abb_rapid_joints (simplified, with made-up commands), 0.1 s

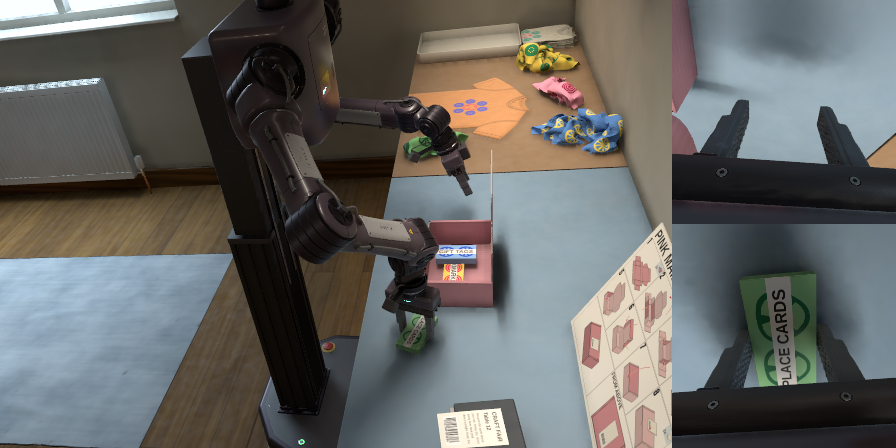R joints 45 52 -98 99 -47 -33 55, 304 -225 17, 0 0 -100, -95 31 0, 56. L joints -22 17 -5 114 -18 -70 41, 401 231 114, 34 5 -94, -15 99 0, 60. Torso joints 857. Base. Camera 488 -1231 1022, -25 79 -56, 97 20 -16
T_ROB_R: MoveAbsJ [44.6,52.2,-97.8,99.5,-47.4,-32.7,54.7], v10, fine, tool0;
T_ROB_R: g_MoveTo 55.7;
T_ROB_L: MoveAbsJ [-21.8,16.7,-5.1,114.4,-18.5,-70.3,40.6], v10, fine, tool0;
T_ROB_L: g_MoveTo 60.5;
Set_torso [857.0];
Set_base [0.0,0.0,0.0];

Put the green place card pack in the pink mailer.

T_ROB_R: MoveAbsJ [44.4,52.0,-97.9,99.0,-46.8,-32.7,54.3], v20, fine, tool0;
T_ROB_R: g_MoveTo 50.3;
T_ROB_L: MoveAbsJ [-21.7,16.7,-5.1,114.4,-18.5,-70.4,40.6], v10, fine, tool0;
Set_base [0.0,0.2,0.0];
